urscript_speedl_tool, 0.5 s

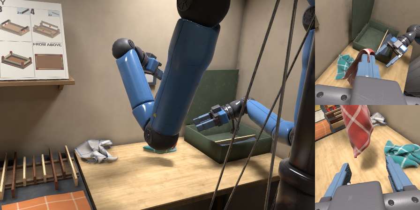R 195 371 1084, -90 44 -2, -2 0 100, 70. L 25 164 1045, 60 47 65, 73 0 -68, 2. Base. Camera 549, 1 26 97, 100 -5 0

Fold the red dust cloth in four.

speedl(in_tool([0.021, -0.009, 0.026, -0.08, 0.03, 0.04]), a=5) # right
rq_move(77) # right
speedl(in_tool([0.005, -0.012, -0.001, 0.33, 0.00, -0.18]), a=5) # left
rq_move(255) # left
set_base([0.000, 0.000, 0.000])
